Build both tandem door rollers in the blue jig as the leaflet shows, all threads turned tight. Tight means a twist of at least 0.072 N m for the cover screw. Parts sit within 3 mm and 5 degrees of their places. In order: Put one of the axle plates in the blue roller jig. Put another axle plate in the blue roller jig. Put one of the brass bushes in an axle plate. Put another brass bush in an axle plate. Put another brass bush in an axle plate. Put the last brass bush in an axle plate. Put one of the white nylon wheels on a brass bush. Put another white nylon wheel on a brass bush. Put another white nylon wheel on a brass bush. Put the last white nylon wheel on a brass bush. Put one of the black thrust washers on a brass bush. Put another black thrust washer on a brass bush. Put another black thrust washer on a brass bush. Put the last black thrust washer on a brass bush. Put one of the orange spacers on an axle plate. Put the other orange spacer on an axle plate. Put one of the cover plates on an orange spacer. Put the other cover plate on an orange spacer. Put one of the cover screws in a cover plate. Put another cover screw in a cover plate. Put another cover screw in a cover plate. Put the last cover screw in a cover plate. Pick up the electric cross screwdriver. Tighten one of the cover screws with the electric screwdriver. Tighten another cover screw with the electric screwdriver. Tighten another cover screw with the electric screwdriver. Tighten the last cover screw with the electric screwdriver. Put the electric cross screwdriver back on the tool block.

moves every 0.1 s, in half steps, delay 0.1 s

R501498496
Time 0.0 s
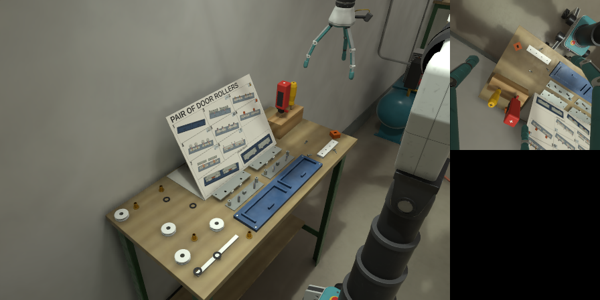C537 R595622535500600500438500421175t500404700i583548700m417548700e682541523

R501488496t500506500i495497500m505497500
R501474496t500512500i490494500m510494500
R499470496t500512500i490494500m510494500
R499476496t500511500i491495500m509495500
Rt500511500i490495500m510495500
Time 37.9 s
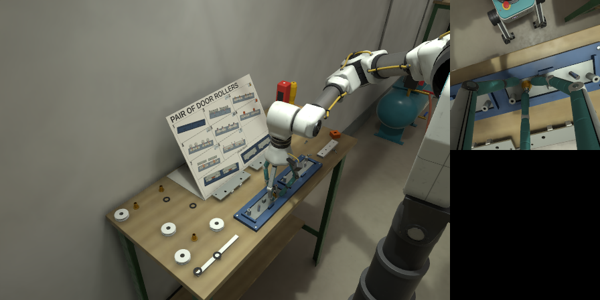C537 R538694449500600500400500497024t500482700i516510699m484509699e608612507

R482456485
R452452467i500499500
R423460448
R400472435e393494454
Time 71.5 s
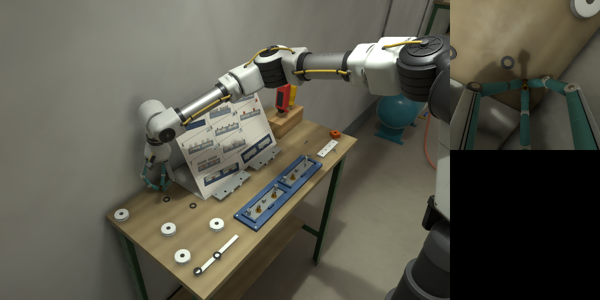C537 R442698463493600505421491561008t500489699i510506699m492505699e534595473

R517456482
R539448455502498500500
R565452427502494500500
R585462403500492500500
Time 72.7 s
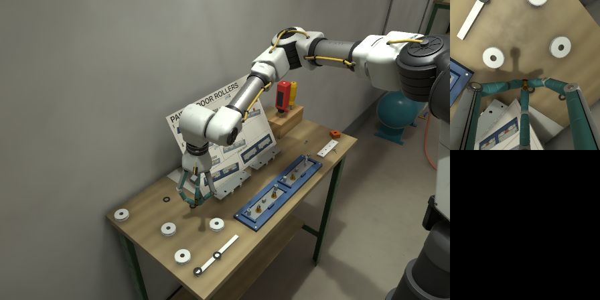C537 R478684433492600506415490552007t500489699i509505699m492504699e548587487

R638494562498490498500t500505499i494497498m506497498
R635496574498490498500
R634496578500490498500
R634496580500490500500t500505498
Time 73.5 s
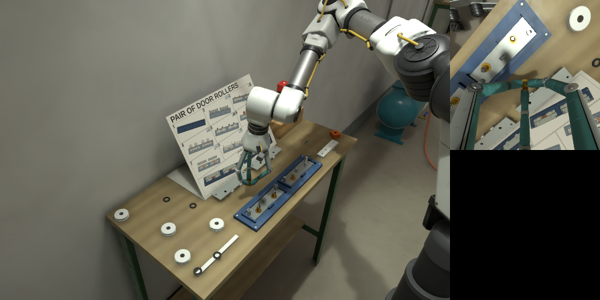C537 R519684455492600505410491543008t500490699i509506699m492504699e582566504

R632498580500490498500
R634498580500490498500
R634498580500490500500
R634496580500490500500e605412475
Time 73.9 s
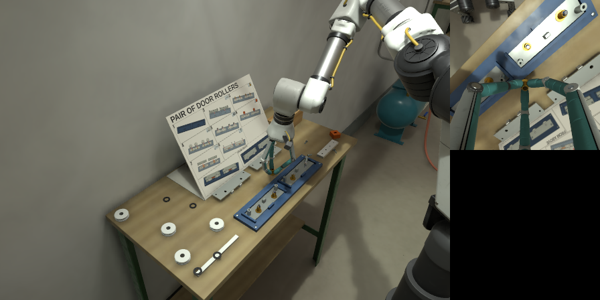C537 R539684468492600504408491538008t500490699i509506699m492504699e600552504

R632496580500490500500
R628496577500492500500
R621500572500492500500
R595510556i495495497m507496497
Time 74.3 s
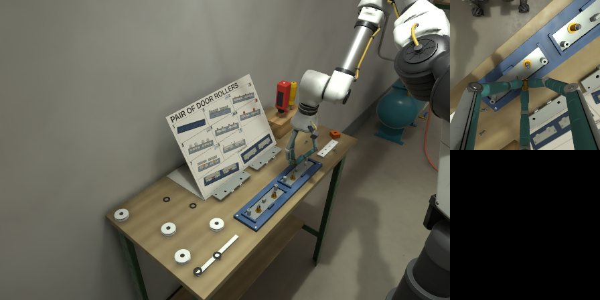C537 R559683480492600504406491533008t500490699i509506699m492504699e616539500

R565520538500494498500
R536518519
R517512509
R506504501500500500500
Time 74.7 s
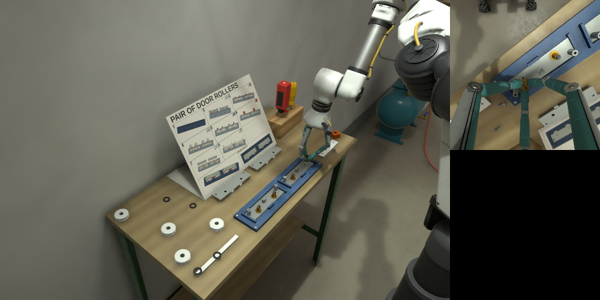C537 R570686487492600504405491531008t500489699i510505698m492504699e622535497

hold
hold
Ri494497498
hold
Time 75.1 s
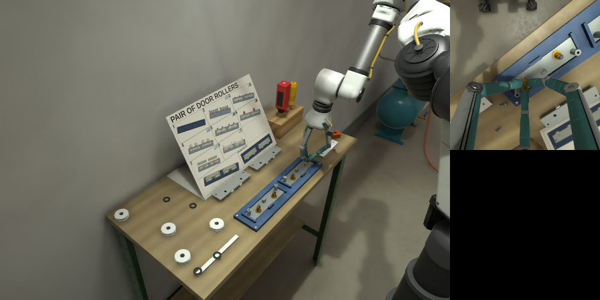C537 R570686487492600503405491531008t500489699i510505698m492504699e623536497

hold
R499500496
R497500495
hold
hold
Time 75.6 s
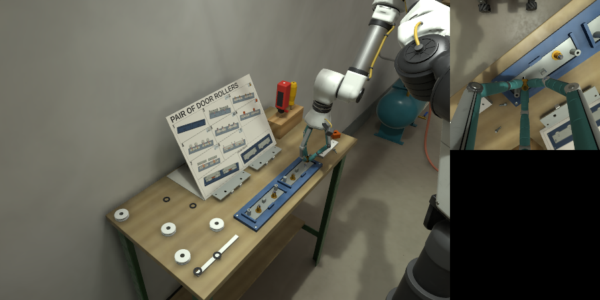C537 R570687487492600503405491531008t500489699i510505699m492504699e623536497

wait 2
R500500498
R500504502
R500506502
R500510502
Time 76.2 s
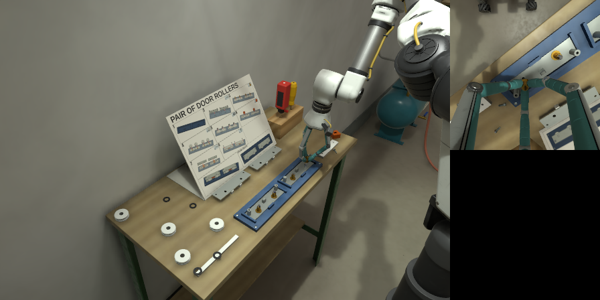C537 R570687487492600503405491531008t500489699i510505699m492504699e623536497

R500510500
R500512498
R499512496
R499512496
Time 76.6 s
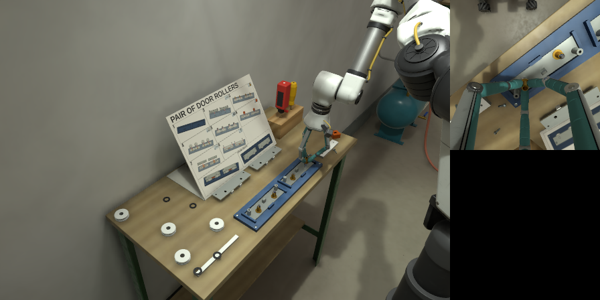C537 R570689487492600503405491531008t500489699i510505699m492504699e622538498

R498512498
R500512498
R500512498
R500512498
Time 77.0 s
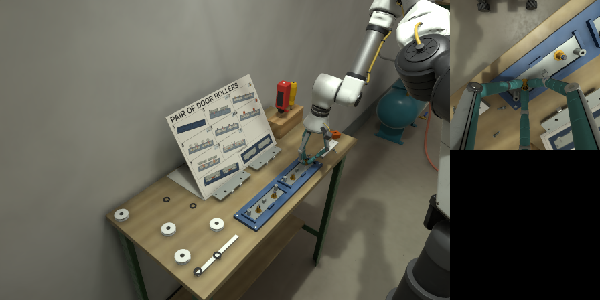C537 R570691487492600503405491531008t500489699i510505699m492504699e622540499

R498512498
R498514498
R501512496
hold
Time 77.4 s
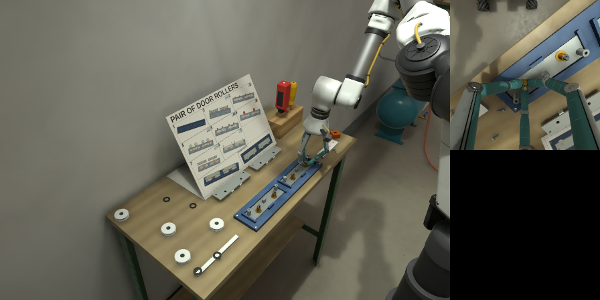C537 R570693487492600503405491531008t500489699i510505699m492504699e621542499

hold
hold
hold
Rt500503499i497498499m504498499
Rt500501500i499500500m501500500
